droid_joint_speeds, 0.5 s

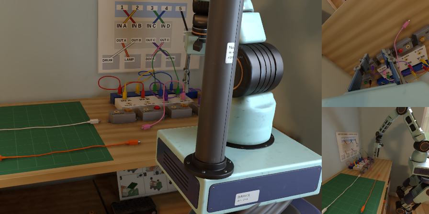R joints -13 29 -37 109 26 43 -19, 501 -136 142, 11 -3 -99, 32 95 0, 46. Torso joints 350. Base. Camera -597 453 501, 87 -37 -34, -37 -93 6

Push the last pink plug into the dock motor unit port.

[-0.04, 0.17, -0.04, -0.22, 0.03, 0.64, 0.55, 0.67, 0.000, 0.000, 0.000, 0.000]
